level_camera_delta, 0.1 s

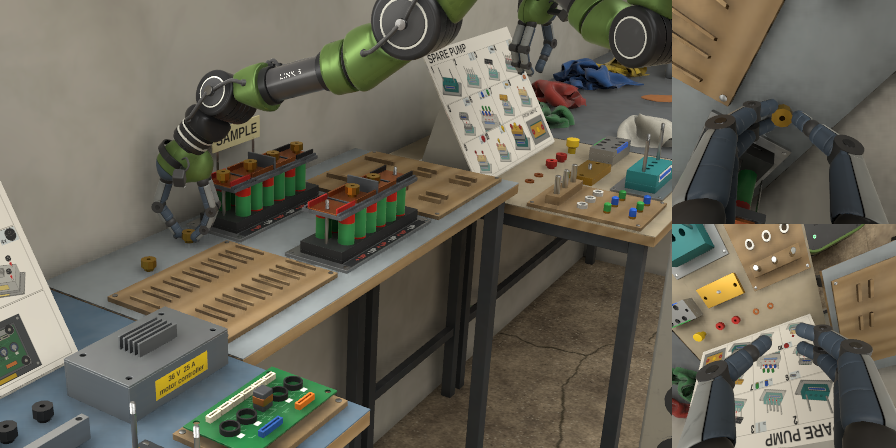R 404 405 1918, 0 100 -1, -76 -1 -65, 26, tips 0 -22 145, 12 21 146, -12 21 147. L -231 590 1466, 0 100 1, -100 0 7, 15, tips 0 16 146, 12 -15 147, -12 -16 147. Base. Camera 1463, 1 37 93, 100 -2 0

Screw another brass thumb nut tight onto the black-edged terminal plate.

R500500500500500500499t500500500i500500500m500500500 L500500500500500500485t500492497i500505497m500505498 B500500500
